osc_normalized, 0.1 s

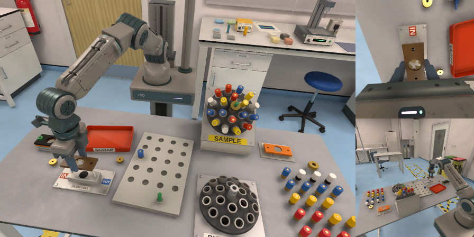R 709 -143 102, 0 0 -100, -100 4 0, 46. Camera 1119 184 653, -77 -4 -63, -9 99 5

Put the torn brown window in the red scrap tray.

[-0.051, 0.007, 0.034, 0.000, 0.003, 0.014, 0.25]
